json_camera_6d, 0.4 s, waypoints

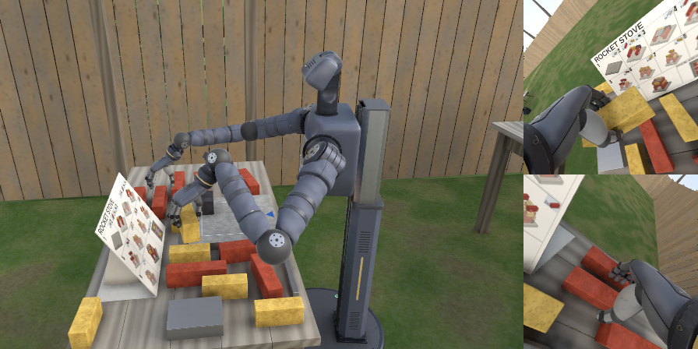R -435 47 1845, 1 91 42, -99 6 -12, 72, tips 15 3 124, 21 90 125, 4 90 125, -12 91 122, -28 92 108. L -234 139 1324, -2 91 42, 96 -10 26, 44, tips 16 -15 124, 20 -74 126, 4 -74 125, -13 -74 121, -28 -73 109. Base. Camera 951, 0 -90 -43
{"right": {"position": [-0.435, 0.047, 1.845], "rotation": [0.134, 0.418, -0.898, -0.991, 0.064, -0.118], "gripper": 0.072, "thumb": [0.015, 0.003, 0.124], "index": [0.021, 0.090, 0.125], "middle": [0.004, 0.090, 0.125], "ring": [-0.012, 0.091, 0.122], "little": [-0.028, 0.092, 0.108]}, "left": {"position": [-0.234, 0.139, 1.324], "rotation": [-0.275, -0.409, 0.870, 0.961, -0.103, 0.256], "gripper": 0.044, "thumb": [0.016, -0.015, 0.124], "index": [0.020, -0.074, 0.126], "middle": [0.004, -0.074, 0.125], "ring": [-0.013, -0.074, 0.121], "little": [-0.028, -0.073, 0.109]}, "base": [0.000, 0.000, 0.000]}

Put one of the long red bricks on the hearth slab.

{"right": {"position": [-0.454, 0.057, 1.858], "rotation": [0.126, 0.424, -0.897, -0.992, 0.055, -0.113], "gripper": 0.073, "thumb": [0.015, 0.003, 0.124], "index": [0.021, 0.090, 0.125], "middle": [0.004, 0.091, 0.125], "ring": [-0.012, 0.090, 0.122], "little": [-0.028, 0.093, 0.108]}, "left": {"position": [-0.200, 0.100, 1.416], "rotation": [-0.229, -0.420, 0.878, 0.973, -0.090, 0.211], "gripper": 0.029, "thumb": [0.015, -0.048, 0.116], "index": [0.020, -0.056, 0.121], "middle": [0.004, -0.064, 0.122], "ring": [-0.012, -0.070, 0.121], "little": [-0.027, -0.071, 0.109]}, "base": [0.000, 0.000, 0.000]}
